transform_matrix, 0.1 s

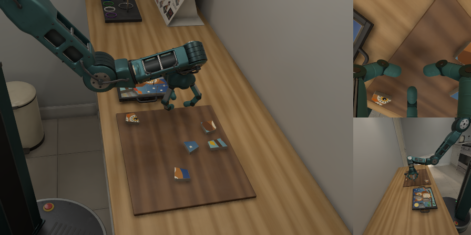R 452 264 59, -2 1 -100, 61 -79 -2, 42, tips 0 -29 136, 26 15 137, -25 15 136. Base. Camera 654 -712 809, -15 76 -63, 96 25 7
matrix: 0.794 0.607 -0.020 0.452 0.607 -0.794 0.007 0.264 -0.012 -0.018 -1.000 0.059; gripper: 0.042; thumb: 0.000 -0.029 0.136; index: 0.026 0.015 0.137; middle: -0.025 0.015 0.136
base: 0.000 0.000 0.000

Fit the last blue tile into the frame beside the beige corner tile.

matrix: 0.892 0.452 -0.010 0.487 0.452 -0.892 0.000 0.213 -0.009 -0.005 -1.000 0.056
